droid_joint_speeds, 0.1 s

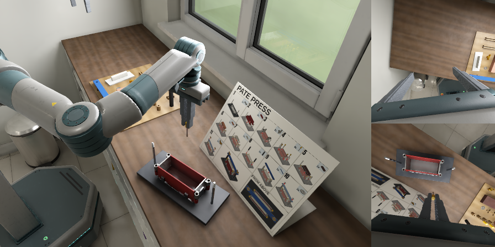R joints 103 90 -92 91 -89 102 0, 434 -693 188, -1 1 -100, -2 100 1, 11. L joints 109 37 -95 81 104 -99 45, 676 256 292, 0 0 -100, 0 -100 0, 128. Torso joints 660. Base. Camera -72 -1119 795, 56 48 -68, 65 -76 0

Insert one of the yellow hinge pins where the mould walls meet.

[-0.04, 0.08, 0.16, -0.62, -0.19, 0.09, -0.73, 1.00, 0.00, 0.00, 0.00, 0.00, 0.00, 0.00, 0.00, 0.00, 0.000, 0.000, 0.000, 0.00]
